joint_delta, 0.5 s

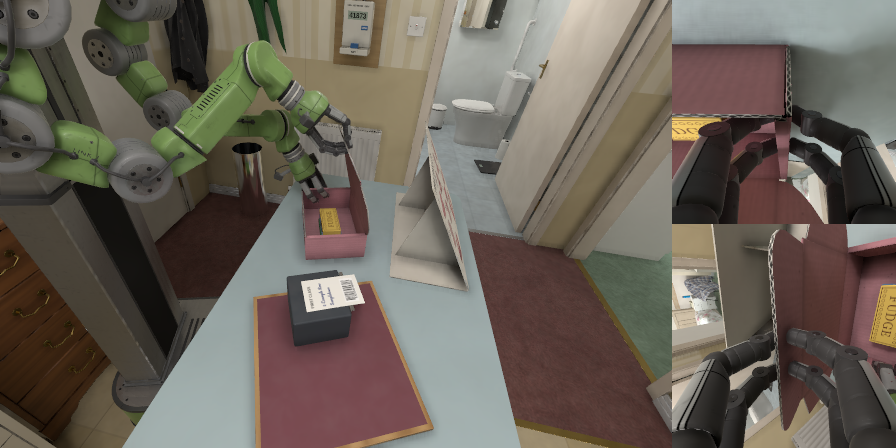R joints -37 -25 65 87 3 -101 -120, 539 -2 271, 77 -1 -64, -64 0 -77, 0, tips 18 -6 144, 18 10 145, -18 11 145, -18 -4 145. L joints -16 -41 66 72 14 -80 -50, 493 114 52, 50 0 -87, 0 100 0, 3, tips 19 9 144, 18 -10 144, -18 -9 144, -18 10 145. Torso joints 751. Base. Camera 427 -687 553, 12 79 -61, 99 -10 6

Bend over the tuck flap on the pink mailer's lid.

R401397332615142788611500t500517490i500470481m500469481r500529481 L501503500497501499498497t500482489i500528484m500528483r500471483 B500500500
